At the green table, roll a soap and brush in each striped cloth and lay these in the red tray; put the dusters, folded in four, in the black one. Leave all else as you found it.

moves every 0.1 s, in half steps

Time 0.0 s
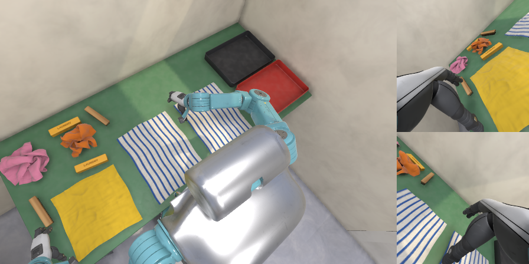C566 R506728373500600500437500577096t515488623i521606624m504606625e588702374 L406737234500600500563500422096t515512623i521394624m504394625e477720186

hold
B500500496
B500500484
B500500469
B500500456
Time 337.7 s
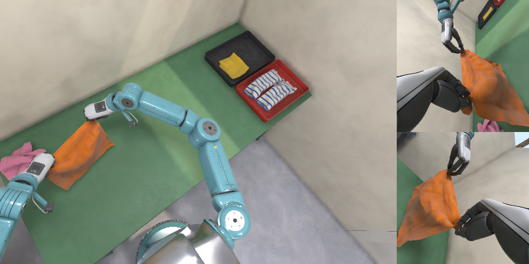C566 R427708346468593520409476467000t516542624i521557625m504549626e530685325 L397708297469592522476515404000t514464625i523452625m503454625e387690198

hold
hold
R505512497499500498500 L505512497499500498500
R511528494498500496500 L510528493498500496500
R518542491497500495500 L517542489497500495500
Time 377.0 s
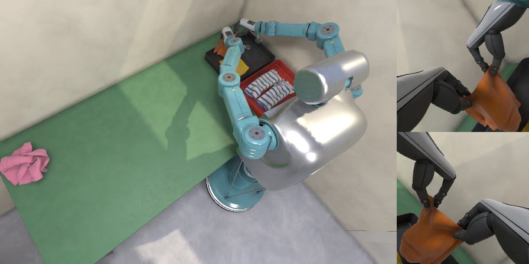C566 R585743517463591519429459557001t517534625i523549625m505550625e674679457 L566743502493590543529543414000t515467625i523452625m504451626e558699390

hold
hold
R503510496 L501510497
R506522494 L505522493
R510534490 L508534489
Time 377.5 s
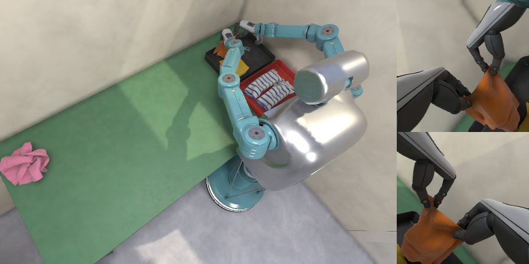C566 R586746516463591519429459557001t517534625i523549625m505550625e675682457 L567746501493590543529543414000t515467625i523452625m504451626e559700390

R513538486 L510538485
R516540483 L513540482
R519538481499500498500 L515538478497500499500
R520536478496500497500 L519538476
R520534478 L519536476496500497500
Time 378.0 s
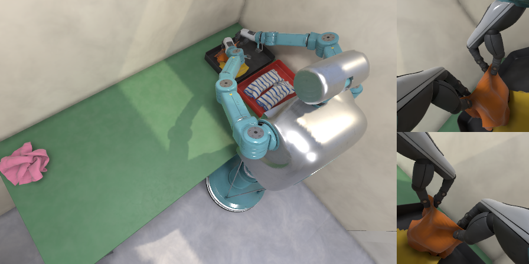C566 R590756511464592518428461557001t517534625i523549625m505550625e681691456 L572757495493591542529542414000t515467625i523452625m504451626e557707387

R521536475497500499500 L518536474
R522536477496500497500 L518536474496500497500
R522534477 L519536476496500497500e493514492
R521532475498500496500 L520534473496500497500e493514492
R524532473495500496500 L520532473496500497500
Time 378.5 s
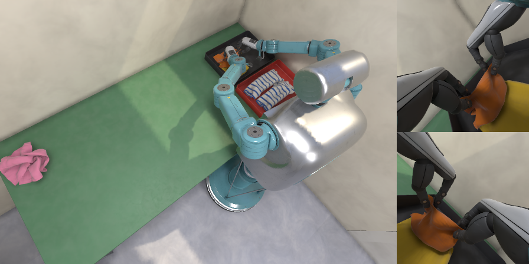C566 R596766504466593516427464558001t517534625i523549625m505550625e687698453 L577766489496592539530539413000t515467625i523452625m504451626e556712385

R523530472495500496500 L521530471495500496500
R523530472495500496500 L522528470494500497500
R525528471494500497500 L522526470494500497500
R525526471494500497500 L522528470494500497500
R523526472493500495500e514498497 L521528471493500495500
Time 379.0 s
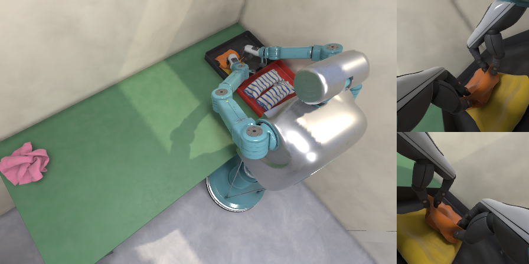C566 R602773496470595511426469560001t517534625i523549625m505550625e693702451 L583773481499594535532533411000t515467625i523452625m504451626e555717382

R520524478494500494500e509494500 L516524475493500495500
R516516483495500496500 L513518482494500497500
R510510490 L508510489
hold
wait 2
Rt500517494i497493497m500497498 Lt501485495i497509496m500504497
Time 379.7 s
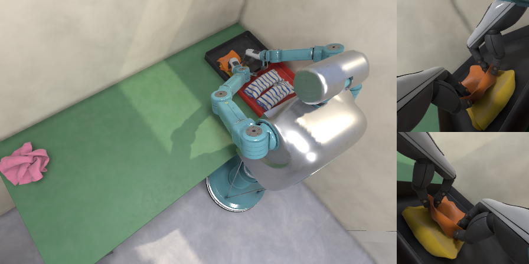C566 R605776493472596509426473561001t517534625i523549625m505550625e695701451 L586776477501595532533530410000t515467625i523451625m504451626e555719380

Rt499505498i498505500m499508500 Lt501496498i498496500m500492499
Rt499490499i500518501m499518500 Lt500509500i499481501m500483500
Rt499485500i500525501m500522501 Lt500515500i499477500m500480500
Rt499483500i500523499m500518500 Lt500516500i499478499m500483499
Rt500490500i500513498 Lt500509500i499488499m500488499
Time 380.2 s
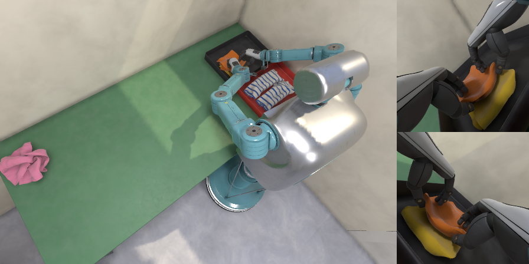C566 R605776493472596509426473561027t515525624i521567627m504568625e695701451 L586777477501595531533529410026t515475624i522433626m504434626e555719380

Rt500496500i500504499
Rm500501500
hold
Rt500501500i500499500 L500500500
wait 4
R503494496 L503494496
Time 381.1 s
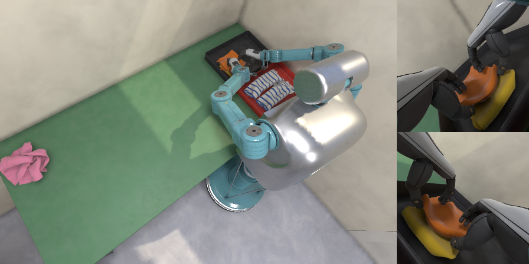C566 R605776493472596508426473561040t515519624i521574625m504575625e695701451 L586776477501595531533529410041t515481624i521425625m504426625e555719380

R506488494 L505488493
R509480491 L505478488
R509472488497500499500 L504472486499500498500e477488499
R510464490 L503466485e473484501
R508458489497500499500 L500460484499500498500
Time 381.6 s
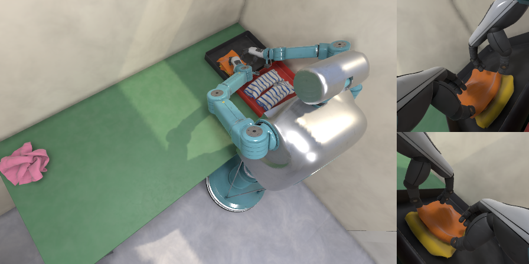C566 R608769490472596507426474561040t515519624i521574625m504575625e699696451 L587769474502595531533529410041t515481624i521425625m504426625e550717380

R502454492496500497500 L491454484496500497500
R494450494495500496500 L483448486495500496500
R489446497495500496500 L477446487495500496500
R487446500495500496500 L472444490496500497500
R487452500e486450508 L475452491496500497500e467470497
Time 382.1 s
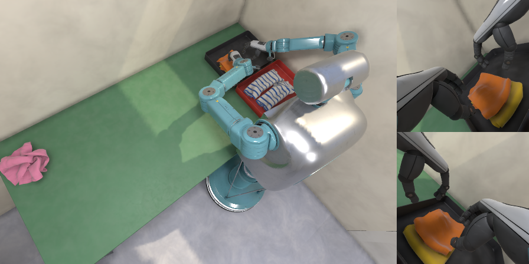C566 R606757489475597504425478562040t515519624i521574625m504575625e699684453 L583757470505596528534525409041t515481624i521425625m504426625e540712379

R489464501496498497500e487458505 L480464493496500497500
R496480500e490478503 L489480497
Re498492501
L502500499
hold
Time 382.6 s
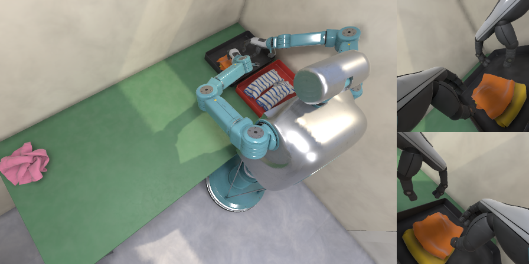C566 R605752489476597502424480562040t515519624i521574625m504575625e697678454 L580752469506596527534523409041t515481624i521425625m504426625e537708378

B500501500
B499504500
B498509500
B496515500
B495522500
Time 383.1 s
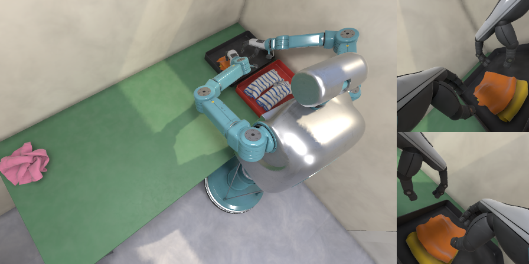C566 R601752485476597502424480562040t515519624i521574625m504575625e695678451 L577752466505596527534523409041t515481624i521425625m504426625e534708376

B493528501
R497498499 B492534501
B491540500
B490545500
B488549500
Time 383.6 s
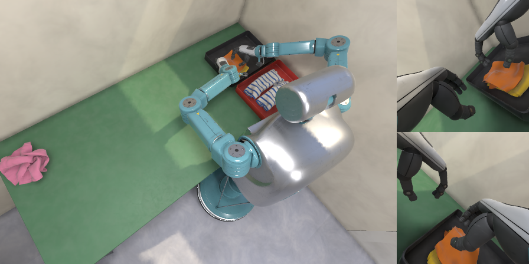C566 R587752472476597502424480562040t515519624i521574625m504575625e680678437 L563752452505596527534523409041t515481624i521425625m504426625e519708361

R499500498 B487553501
B487557501
B486561501
B485564500
B484566500
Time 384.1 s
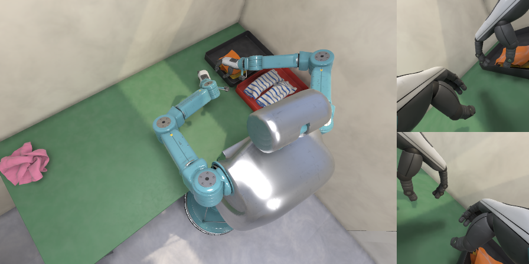C566 R560752446476597502424480562040t515519624i521574625m504575625e656678413 L536752426505596527534523409041t515481624i521425625m504426625e496708338

B484568501
B484569501
B484569501
B484569500
B484569500
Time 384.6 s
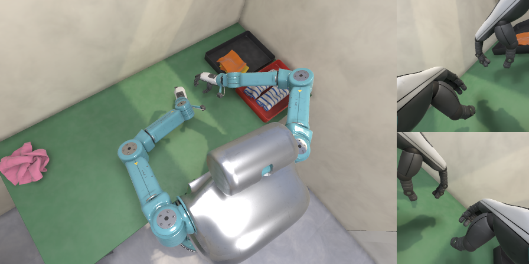C566 R532752418476597502424480562040t515519624i521574625m504575625e627678386 L507752398505596527534523409041t515481624i521425625m504426625e468708310

B484568501
B485566501
B485563501
B486560500
B487556500
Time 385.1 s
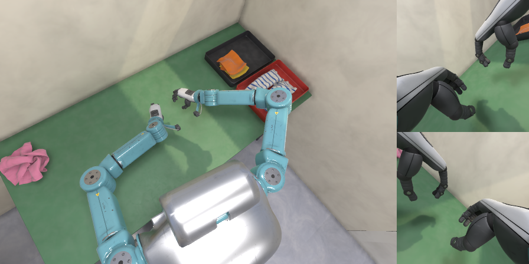C566 R508752394476597502424480561040t515519624i521574625m504575625e601678360 L483752375505596527535523409041t515481624i521425625m504426625e441708283

B488553500
B488548501
B489543501
B491538501
B493533500
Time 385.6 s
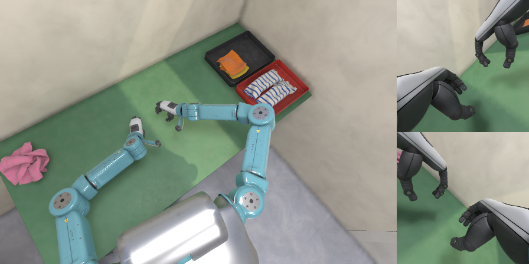C566 R489751375476597502423480561040t515519624i521574625m504575625e582678341 L464751355505596527535524409041t515481624i521425625m504426625e422708264

B494527500
B495521500
B496515500
B498508500
hold
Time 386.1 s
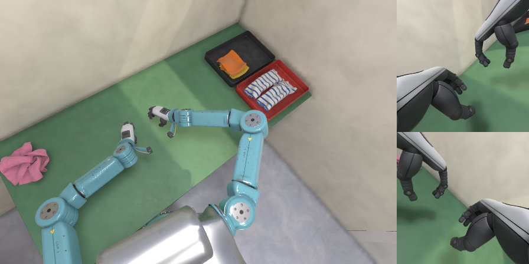C566 R481751368476597502423480561040t515519624i521574625m504575625e574678334 L457751348505596527535524409041t515481624i521425625m504426625e415708257

hold
hold
hold
hold
hold
hold
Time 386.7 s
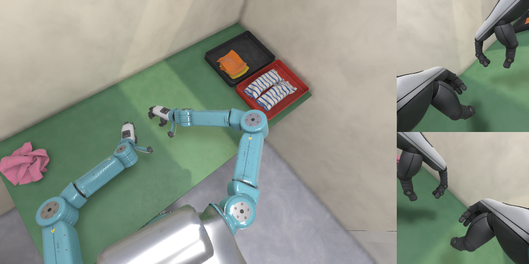C566 R481752368476597502423480561040t515519624i521574625m504575625e574678334 L457752348505596527535523409041t515481624i521425625m504426625e415708257

R492500489 L480500488498498501500t500505500i500495500m500495500
R481500478502498499500 L459500474
R471500468503496501500 L437498463496498502500t500504500
R466500462503494501500 L426498456495496503500e441490459
R466500457503494501500 L421498454495496503500e441486454
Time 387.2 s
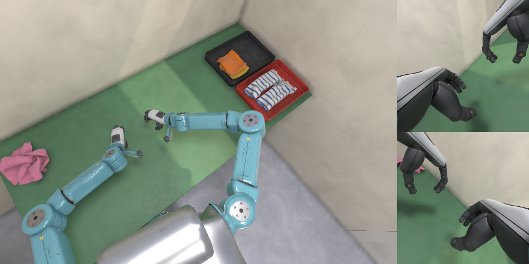C566 R476752362476597503422479559040t515519624i521574625m504575625e572681334 L445751341503597525536522409050t515485624i521421625m504421625e405708250

R466500457503494501500 L421500454495496503500e444488451
R464500458502494499500 L420498452493496504500e449488448
R464500458502496499500 L420498452493494504500e451486447
R464498458503496501500 L418498453495494503500e454484445
R466502457503494501500 L421500454495496503500e458486443
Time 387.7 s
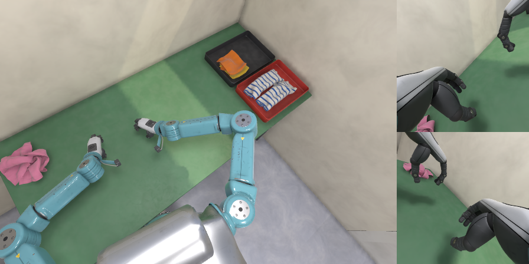C566 R467752350476597504419478555040t515519624i521574625m504575625e566684335 L423751328499598520540518410050t515485624i521421625m504421625e391704236

R466500457503494501500 L421498454495496503500e462484443
R467500459503494501500 L420500452493496504500e465480444
R466500457502494499500 L420498452495496503500
R464500458502496499500 L421498454495496503500
R464500458503494501500 L421500454495494503500
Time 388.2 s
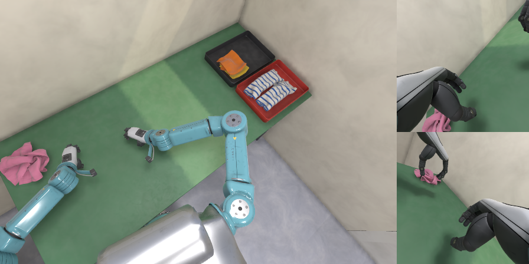C566 R457752339476597505417477550040t515519624i521574625m504575625e558687336 L401751315496599515543515411050t515485624i521421625m504421625e382700220

R464500458503494501500e462504500 L419500455495494503500
R464500458503492501500 L419504455495496503500
R461500457504490503500 L417506456496496502500
R461502457504488503500 L417510456497496499500
R459500458504488503500 L418510458496496497500e491480455
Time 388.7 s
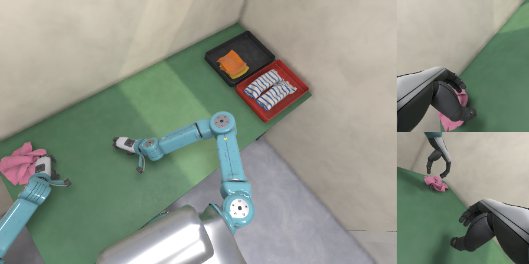C566 R447752328474596506413474542040t515519624i521574625m504575625e548690336 L379752303494599511546513412050t515485624i521421625m504421625e378696205

R459498458505488502500 L416510459496496497500e493480461
R459500458505488502500 L416510459497496499500e495484462
R459502458504486503500 L417512456497496499500
R459500458504486503500 L417510456497494499500
R459500458505488502500e456502490 L418510458497494499500
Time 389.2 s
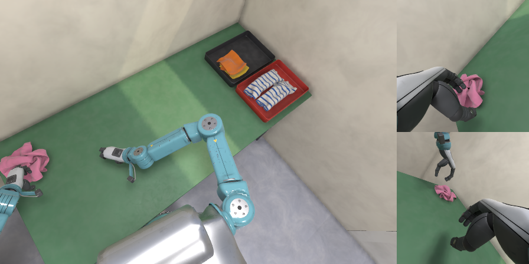C566 R437752318472596506410471532040t515519624i521574625m504575625e536692334 L359754292495600509549510414050t515485624i521421625m504421625e377692195

R460500460505488502500e455498488 L419510460497496499500
R466500466504490503500 L429508466497496499500
R476500472501492502500 L447506474
R487500484 L472502486
hold
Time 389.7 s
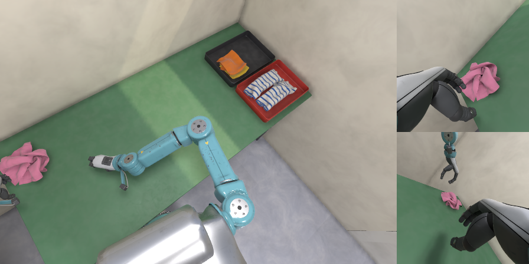C566 R428752308470595507407469522040t515519624i521574625m504575625e528692331 L342757283496600506552508415050t515485624i521421625m504421625e377691193

L500500500
hold
hold
hold
L503502501499500498500
hold
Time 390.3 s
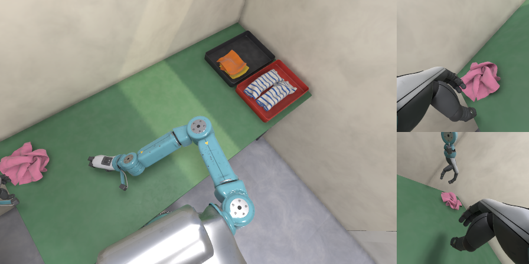C566 R428752308470595507408469522040t515519624i521574625m504575625e528692331 L342757283496600506552507415050t515485624i521421625m504421625e377691193

hold
hold
L497508504t500494500i500505500m500504500
L496516509497502499500
L494526514495504498500m500504500
L492530518495504498500t500496500i500504500m500504500
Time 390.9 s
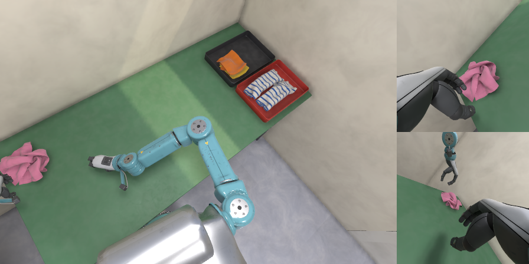C566 R428752308470595507408469522040t515519624i521574625m504575625e528692331 L341760285497600504551505414041t515480624i521425625m504424625e377693196

L492532518496504497500t500497500i500504500m500504500
L492532518496506497500t500497500i500504500m500504500
L490534519495506498500t500497500i500504500m500504500
L490534519495504498500t500496500i500504500m500504500
L491532516496504497500i500504500m500504500
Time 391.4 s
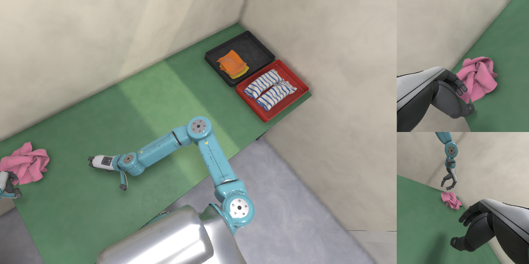C566 R428752308470595507408469522040t515519624i521574625m504575625e528692331 L339769290500600500547500412031t515476624i521431625m504430625e379698207

L491530516496504497500t500496500i500504500m500504500
L492530515496504497500t500496500i500504500m500504500
L493528513497502499500t500496500i500504500m500504500
L494526510t500496500i500504500m500504500
L496524509t500496500i500504500m500504500
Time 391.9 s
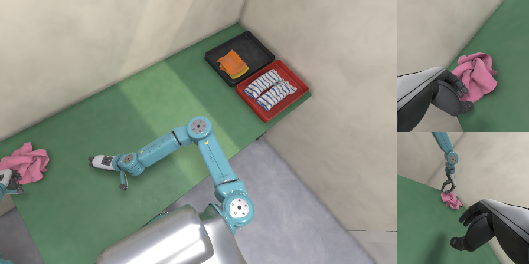C566 R428752308470595507408469522040t515519624i521574625m504575625e528692331 L337776293502600497545497411019t516471624i521437625m504436625e382703216

L496524509t500496500i500504500m500504500
L496522509t500496500i500504500m500504500
L497520506t499496500i500504500m500504500
L499520503t499496500i500504500m500504500
L501516502t500496500i500504500m500504500
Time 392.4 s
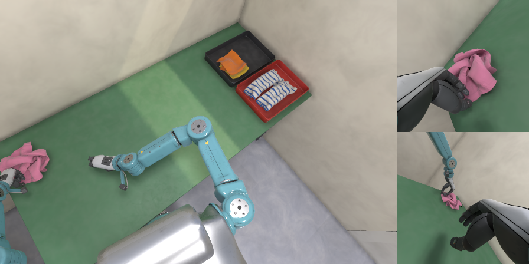C566 R428752308470595507408469522040t515519624i521574625m504575625e528692331 L336782295502600497545497411008t515465624i521442625m504442625e385707222

L498510501t500496500i500504500m500504500
L500506500t500495500i500505500m500504500
Lt500496500i500504500m500504500
Lt500495500i500505500m500504500
Lt500494500i500505499m500504500
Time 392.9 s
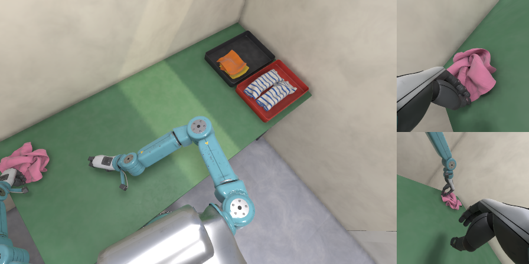C566 R428752308470595507408469522040t515519624i521574625m504575625e528692331 L336783296501600498545497411000t515460625i521448626m504448625e386708223

Lt500494500i500505499m500504501
L507504492498496501500t500494499m500504500
L514504483498490501500t501493497i499505498m500501499e481482465
L524506473500484500500t502485495i499511496m500505498e474474452
L532506467500480500500t502480493i498513494m501506497
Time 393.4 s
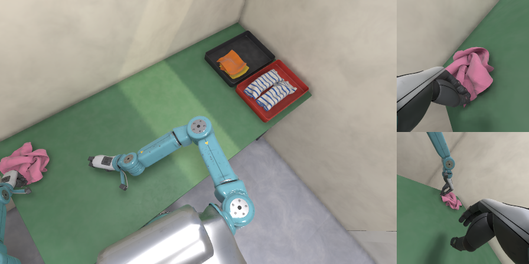C566 R428752308470595507408469522040t515519624i521574625m504575625e528692331 L338783293501600498551498414000t514457625i521451625m504451625e383704217

L537504464500480500500
L537506464501480497500
L537506467501480497500
L538506470500478500500t504480493
L542506477500478500500
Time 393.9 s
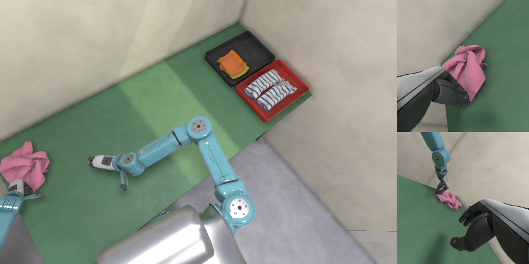C566 R428752308470595507408469522040t515519624i521574625m504575625e528692331 L348783285501600499566498425000t512458625i517450625m505452625e379701204

L545506482500480500500
L547506486500480500500
L546506489500480500500
L546506489500480500500
L548506488500480500500
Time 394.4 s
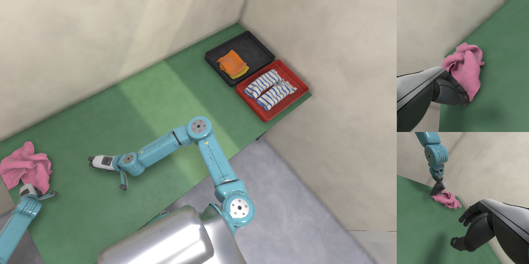C566 R428752308470595507408469522040t515519624i521574625m504575625e528692331 L359783282500600500579500438000t512457625i517450625m505452625e380703200

L548504488500480500500
L546504489500480500500
L538506491500484500500
L530506493500488500500e502504508
L518506495499492498500
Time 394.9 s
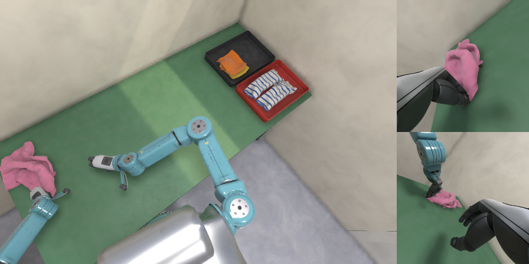C566 R428752308470595507408469522040t515519624i521574625m504575625e528692331 L369783279499600500587501451000t512457625i517450625m505452625e381706200

hold
L504506498
hold
hold
R506500503500498500500 L515504499500496500500
R514502509 L528504501500492500500
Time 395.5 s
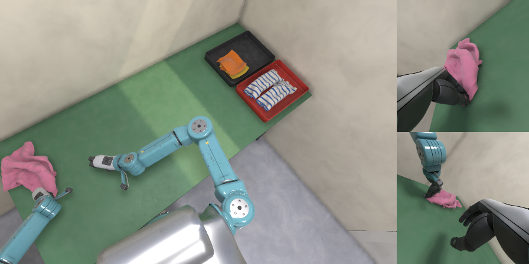C566 R429752309470595506407469522040t515519624i521574625m504575625e529692331 L372783279500600500589500455000t512457625i517450625m505452625e381706201

R518502513501498497500 L539504501500488500500
R522504515501496497500 L547504502500484500500
R525502516499496498500 L549506503500482500500
R526504515499496498500 L549504503499482498500
R525504516 L552504504499482498500
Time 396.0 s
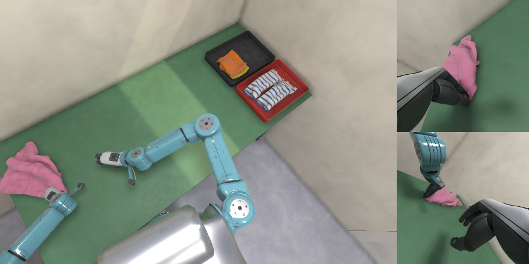C566 R435752312471596506406471519040t515519624i521574625m504575625e535690333 L382783280500600500594500466000t512457625i517450625m505452625e383710206

R524504514500496496500 L552506504500482500500
R525502512 L551504502500482500500e515518533
R524502507499496498500 L551504502499484498500
R524504503499496498500e519486506 L550506505499484498500
R523502501499496498500e516486505 L553504506500484500500
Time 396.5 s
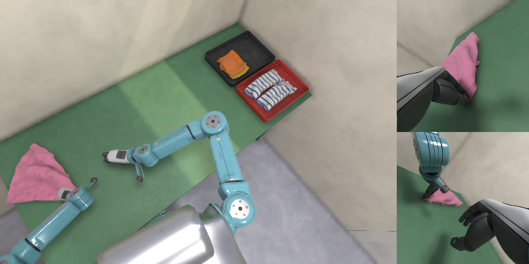C566 R442753315473596504405473516040t515519624i521574625m504575625e541688335 L396783281500600500599500483000t512457625i517450625m505452625e387715214

R522502499499496498500 L552504504500486500500
R522504499500496496500 L550506505500486500500
R524504498500494496500 L550504505499484498500
R522502499 L549504503499486498500
R518502499499496498500 L543504504500488500500
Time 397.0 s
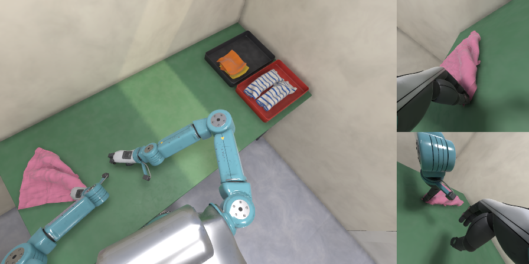C566 R448754314475597503404475512040t515519624i521574625m504575625e545686336 L409783282500600501600500496000t513457625i517450625m505452625e393721222

R513502500 L533504503498490501500
R507502501 L519504501
hold
hold
hold
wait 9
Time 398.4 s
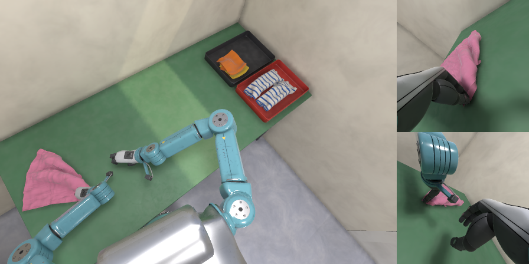C566 R449754314476597503404476511040t515519624i521574625m504575625e547685336 L412783283500600500600500499000t513457625i517450625m505452625e396723225

R499500498501498497500t500497500i500503500m500503500 L497486499502502499500t504481493m500505497e491488500
R495500496500496496500 L493468499502506499500t503493497i503505498m499496499
R490500494500494496500 L481454499500512500500t503513500i503488501m499478503
R485502490499492494500 L472454495498518501500t503523499i501476500m499471502
R483504484499490494500 L461464491501524502500t503522500i501475500m500478500
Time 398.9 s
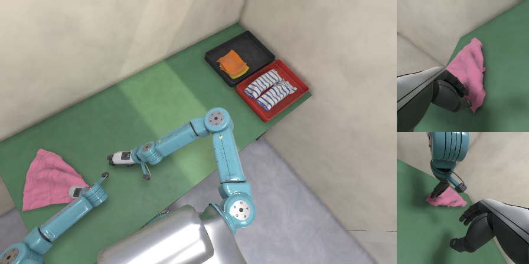C566 R447754312480598501402480506045t515517624i521577625m504578625e543682336 L408774282499600500599501489023t515470625i520436626m504429628e391718222

R479506482500490496500 L452474487501530502500t500518500i501481500m500488498
R478508480500492496500 L449482485500532500500t500509500
R476510481502492495500 L447484486500534500500
R475508479502492495500 L447484486501534502500e470456441
R475508479500490496500 L447484486501532502500e475456441
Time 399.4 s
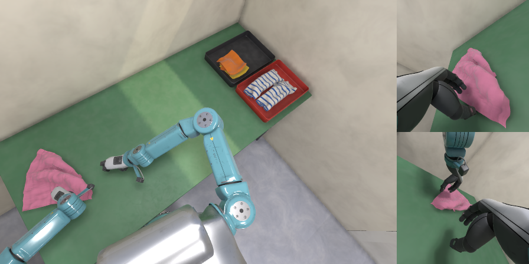C566 R441757307484599500401484498045t515517624i521577625m504578625e533679334 L394769278498600501591502459045t515483625i521423626m504423626e382708207

R477508478500490496500 L447482486501532502500e478458439
R478508480500492496500 L449484485501532502500
R476508481500492496500 L447484486501532502500
R472508478500490496500 L447486486503532501500
R470510473502488495500e454494477 L444490485502532499500
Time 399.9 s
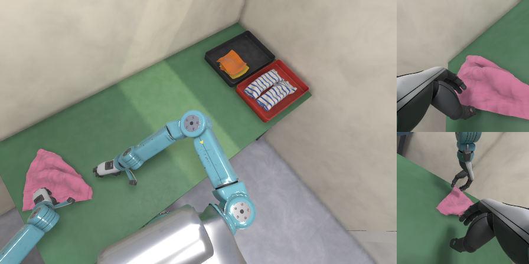C566 R435759302488599499401488490045t515517624i521577625m504578625e522676330 L381765275497600502577503436045t515483625i521423626m504423626e378697191

R463514470502488495500e455502476 L442496486500532500500
R459516465500486496500e448508471 L441502487500534500500
R455520463500484496500e445510466 L440508485500534500500
R453518464501484497500e446516463 L439508483500532500500
R452518462501484497500e454530466 L439508483500532500500
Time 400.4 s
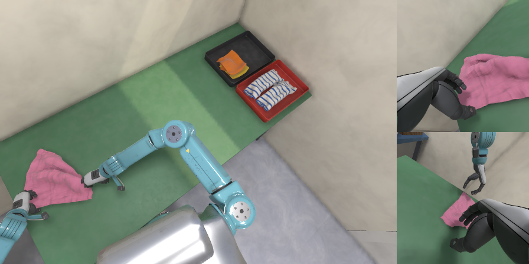C566 R423764292493600498403493475045t515517624i521577625m504578625e508678321 L364766270498600502552503414045t515483625i521423626m504423626e378691181

R452518462503484496500e466552471 L440508485502534499500
R453520464503484496500e473566471 L441508487500532500500
R462516471501486497500e480562472 L449506489501526502500
R472512477499488498500e485550476 L461504491501522502500
R486506487e492528486 L478502494
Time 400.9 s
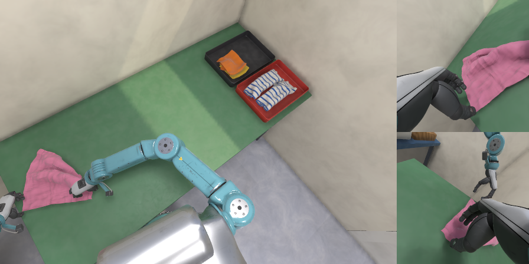C566 R413768284497600498407496463045t515517624i521577625m504578625e501692313 L350768267499600503530503405045t515483625i521423626m504423626e378689181

L495502498500504500500
hold
hold
L500500500
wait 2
R499500503
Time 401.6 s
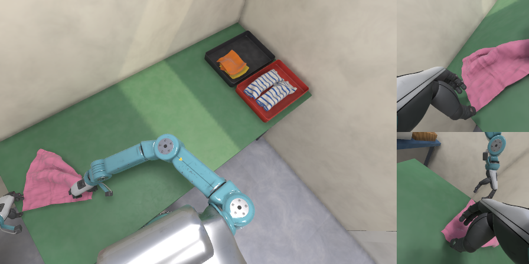C566 R413768284496600498407496463045t515517624i521577625m504578625e501693313 L350768267499600503529503404045t515483625i521423626m504423626e378689181

hold
hold
hold
R497504499502506499500 L503500501500506500500
R490510499501516497500e493504490 L506500503500512500500
